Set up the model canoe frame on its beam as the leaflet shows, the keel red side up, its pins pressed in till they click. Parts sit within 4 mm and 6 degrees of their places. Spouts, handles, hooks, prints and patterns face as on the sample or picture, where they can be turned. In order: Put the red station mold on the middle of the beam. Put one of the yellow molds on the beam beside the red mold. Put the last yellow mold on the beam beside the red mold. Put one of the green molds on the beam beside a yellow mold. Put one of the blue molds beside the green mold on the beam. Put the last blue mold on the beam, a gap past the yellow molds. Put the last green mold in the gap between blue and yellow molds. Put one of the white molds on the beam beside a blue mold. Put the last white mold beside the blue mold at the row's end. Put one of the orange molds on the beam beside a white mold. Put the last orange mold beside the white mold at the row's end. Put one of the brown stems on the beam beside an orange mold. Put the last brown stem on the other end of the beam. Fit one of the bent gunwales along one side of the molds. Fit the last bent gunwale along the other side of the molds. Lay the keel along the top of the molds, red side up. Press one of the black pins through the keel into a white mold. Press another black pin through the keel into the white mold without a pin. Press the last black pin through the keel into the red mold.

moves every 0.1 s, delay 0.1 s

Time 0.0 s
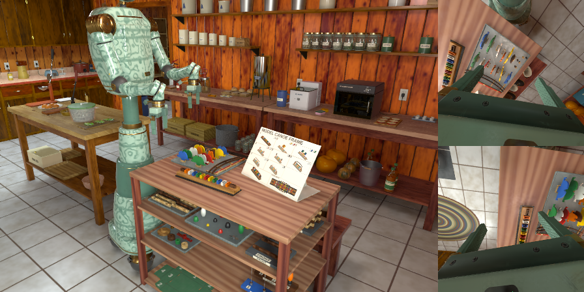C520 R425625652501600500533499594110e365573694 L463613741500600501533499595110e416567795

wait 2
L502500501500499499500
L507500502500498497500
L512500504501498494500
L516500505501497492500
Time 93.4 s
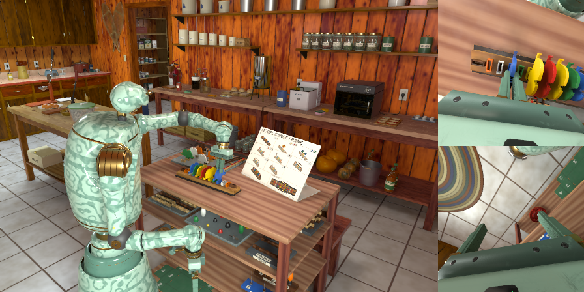C520 R477742513500600501485500599110e405693516 L503673625491599486419500559006e453616679

L499504500
L499504501500500500510
hold
hold
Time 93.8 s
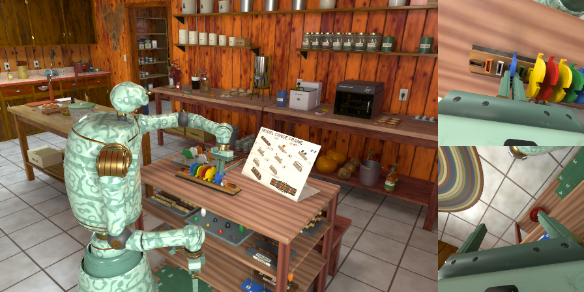C520 R477742513500600501485500599110e405693516 L503675625491599486419500559016e453616679

hold
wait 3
L500488499
L499477501
L493470511500498500500
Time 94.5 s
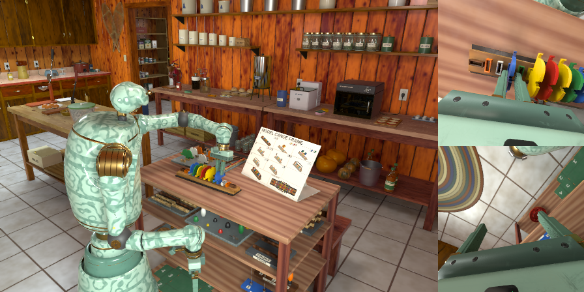C520 R477743513500600501485500599110e405693516 L503672625490599486419500559016e453614679

L486470523500495500500
L480475535500488500500
L476483542500481500500
L474492546500476500500
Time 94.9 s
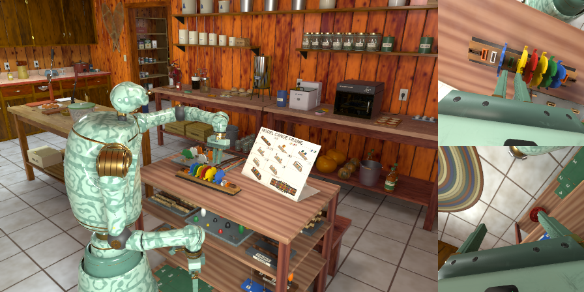C520 R477743513500600501485499599110e405693516 L498661634492599486414501551016e446609687

L473497548500474501500
L473502548500473501500
L473504548500473500500
L473505549500472500500
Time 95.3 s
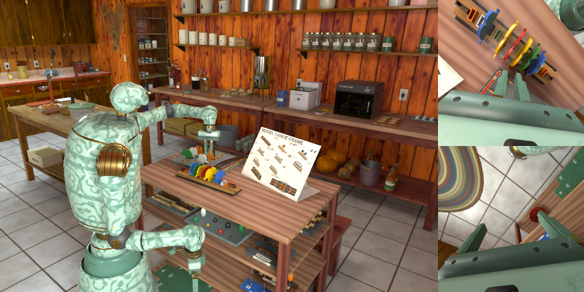C520 R477743513500600501485499599110e405693516 L485660657499599483401501510016e421611706

L473505548500473501500
L473505548500473501500
L474505548500473501500
L473505548501473501500
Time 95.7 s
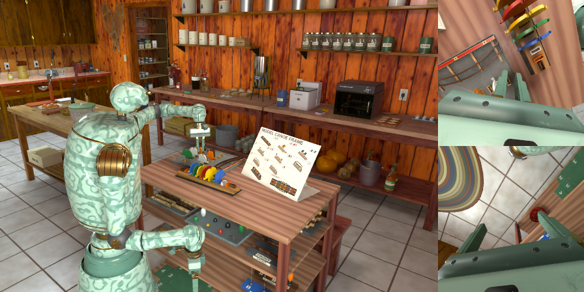C520 R477742513500600501485499599110e405693516 L475662675505598483403501474016e405613711

L474504548501473500500
L474504548500473500500
L473504548500475500500
L475505544501481500500
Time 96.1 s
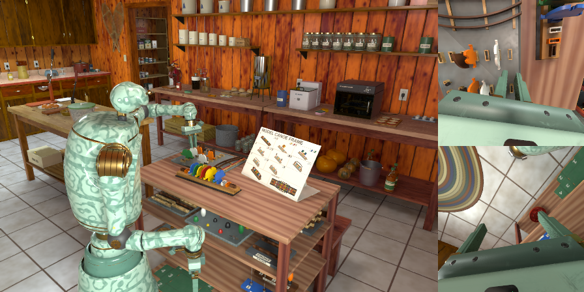C520 R477742513500600501485499599110e405693516 L463664697511598487422500437016e385614713

L478506538501487501500
L485508527500493501500
L492509516
L496509507
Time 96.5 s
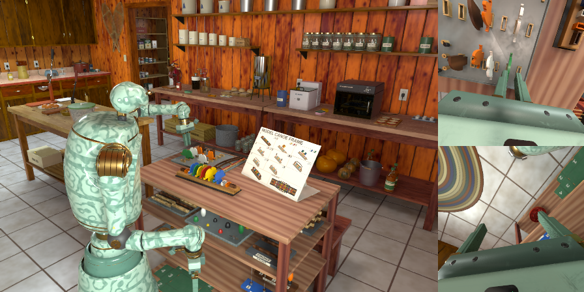C520 R477742513500600501485500599110e405693516 L454667713513599489437500422016e375614712

L498506502
L499503500
L500502499
hold
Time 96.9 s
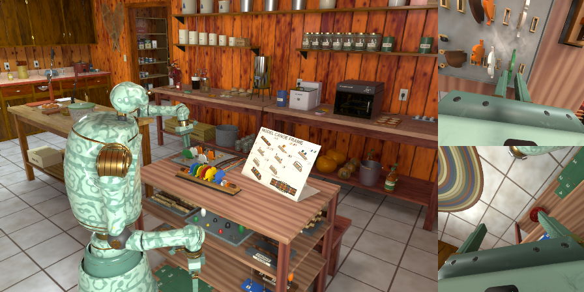C520 R477742513500600501485500599110e405693516 L453670715513599489438500422016e374614712

hold
L500499500
hold
L500500500
L500506500
L500513499501500499500
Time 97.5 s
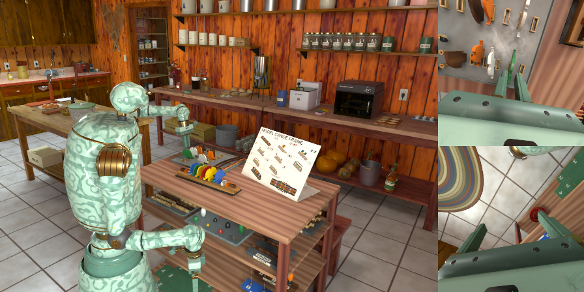C520 R477742513500600501485500599110e405693516 L453671715513599490437500422016e374614712

L500517499
L499517500500500500500
L500513500
L499509500
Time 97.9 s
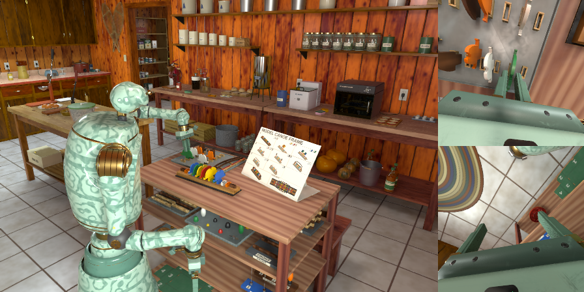C520 R477742513500600501485500599110e405693516 L453678715514599490437501422016e374615712

L499505500
L500503500
hold
hold
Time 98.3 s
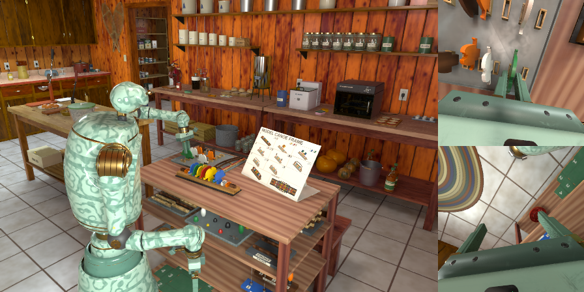C520 R477742513500600501485500599110e405693516 L453680715514599490437501422016e375615712

L499499500500500500484
hold
hold
hold
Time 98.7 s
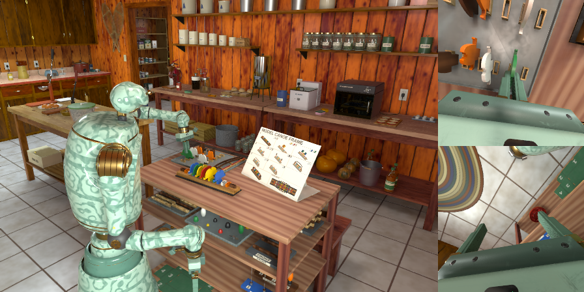C520 R477742513500600501485500599110e405693516 L453680715514599490437501422006e375615712

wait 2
L500490500
L501480498
L505477489500501500500
L511479478500504500500
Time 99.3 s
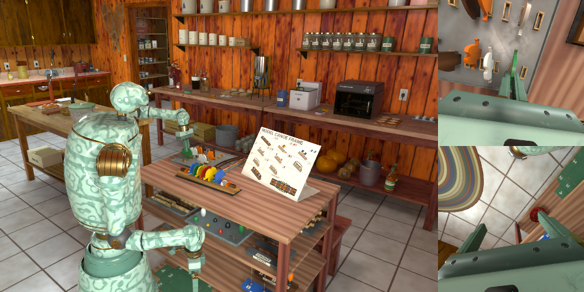C520 R477742513500600501485500599110e405693516 L453675714514599490437501422006e375614712

L517483466500511500500
L522486457500518500500
L523486454500523500500
L523486453499526500500
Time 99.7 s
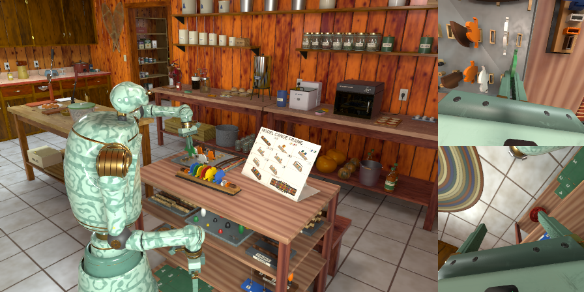C520 R477742513500600500485500599110e405693516 L461668699511599488423501436006e385615713

L523486454499527500500e541497499
L523486454500528500500e541493497
L523485454500528499500
L523485454499527500500
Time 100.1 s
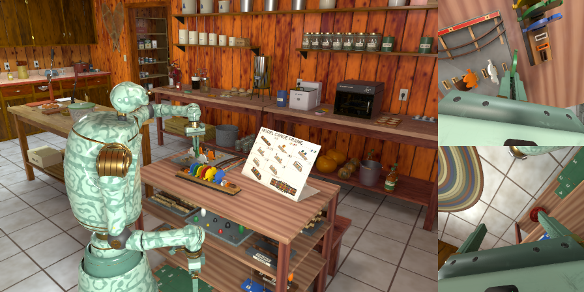C520 R477743513500600501485500599110e405693516 L472662678505599484404501473006e404613711

L523484455499527500500
L522484455499527500500
L522486455500527500500
L523488455500527499500
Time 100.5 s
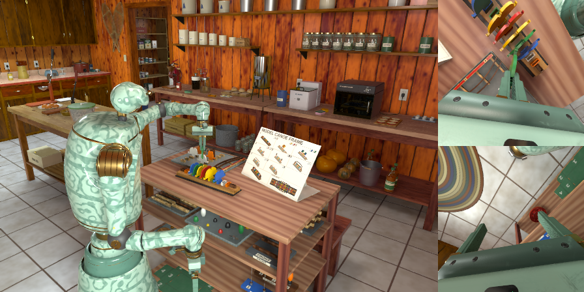C520 R477742513500600500485500599110e405693516 L481656661499599483400500509006e419610706

L523492454499527499500
L523498454499526500500
L522507456500520500500
L520516461500513499500
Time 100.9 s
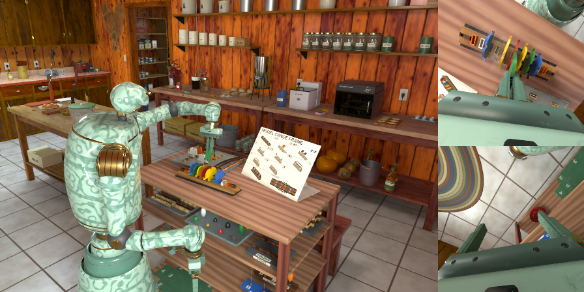C520 R477742513500600500485500599110e405693516 L491652641492598484412500548006e439606694

L513524475500507499500
L506529488
L502526497
L500519500
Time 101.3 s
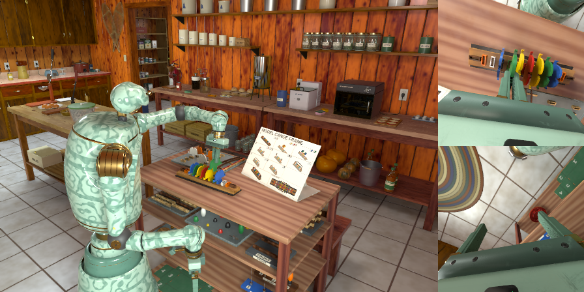C520 R477743513500600501485500599110e405693516 L497662629490599486420500559006e449610684

L499512500
L499507500
hold
L500501501
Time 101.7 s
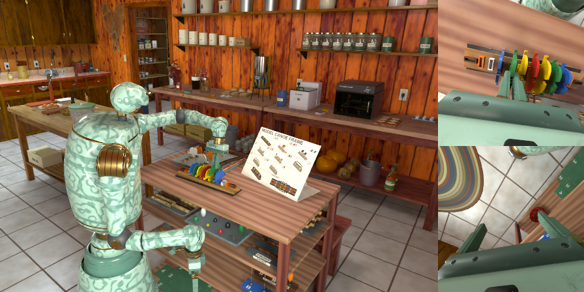C520 R477742513500600501485500599110e405693516 L497668629491599486419501559006e449613684

hold
hold
hold
L499501500
L499503500
